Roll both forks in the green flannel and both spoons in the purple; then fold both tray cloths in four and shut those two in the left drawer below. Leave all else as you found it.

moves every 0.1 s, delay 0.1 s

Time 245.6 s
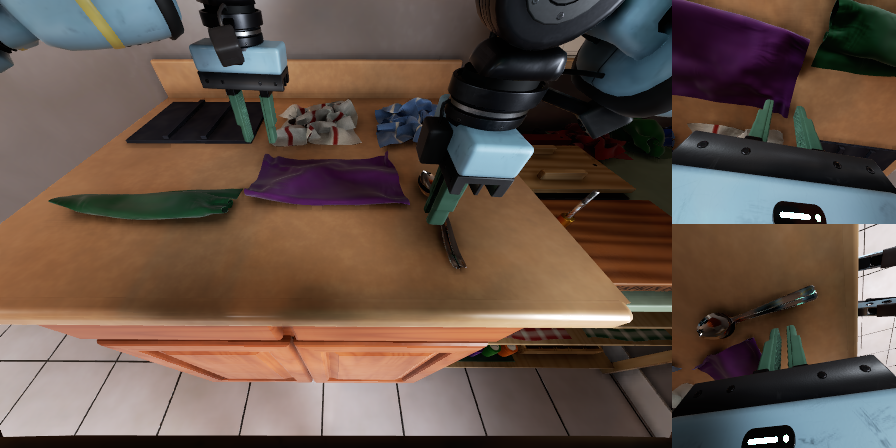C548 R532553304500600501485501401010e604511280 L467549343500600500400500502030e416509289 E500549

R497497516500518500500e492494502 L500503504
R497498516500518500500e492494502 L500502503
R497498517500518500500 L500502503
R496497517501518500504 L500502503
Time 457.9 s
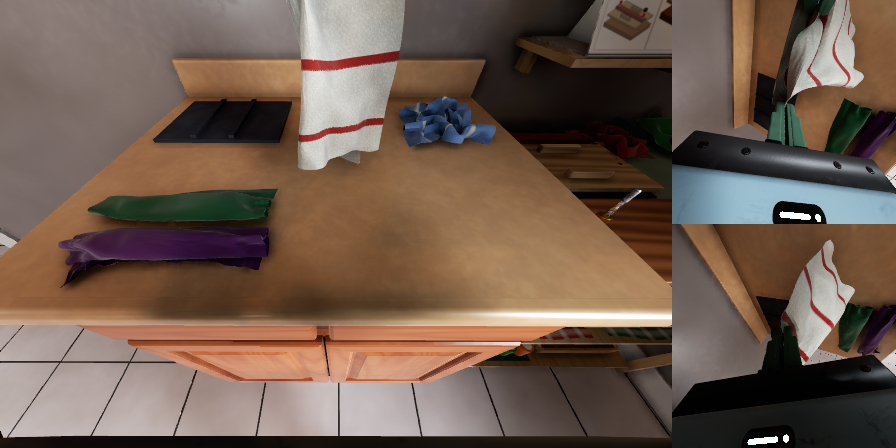C548 R510495342463579549501553415003e584498283 L480493344503583556500556417002e425487278 E500549

R500500500501500500500
hold
hold
hold
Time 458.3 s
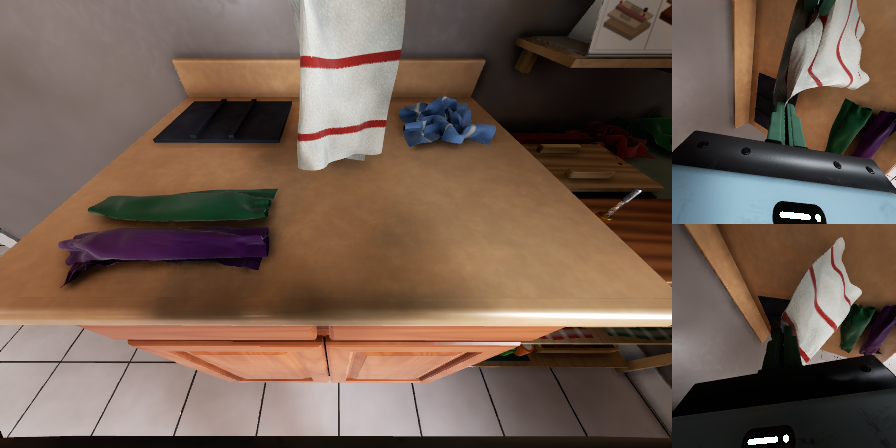C548 R510495342463579549501554416003e584498283 L480492344503583556500556417002e425487278 E500549

hold
B494497500
B485493500
L502499497501500500500 B474488500
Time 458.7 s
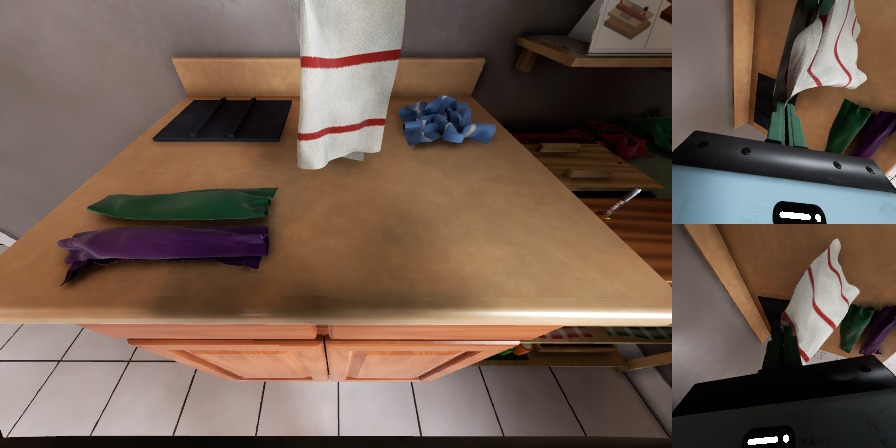C548 R510496342463579549501553415003e584498282 L480493344504583556500556417002e425487277 E500549

B463484500
B454481501
B448478501
L500499499 B444476501
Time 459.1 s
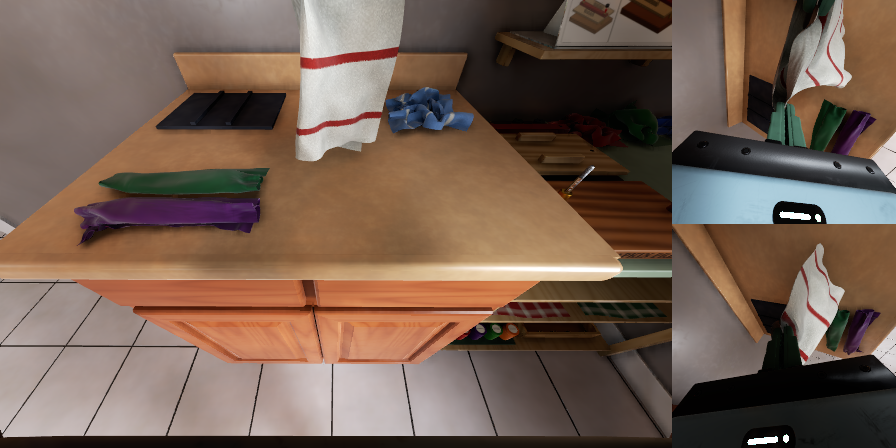C548 R510495342463579549501554416003e584498283 L480493344504583556500556417002e425487278 E500549

R501500499 B441474501
B440474501
B442475501
B445477500
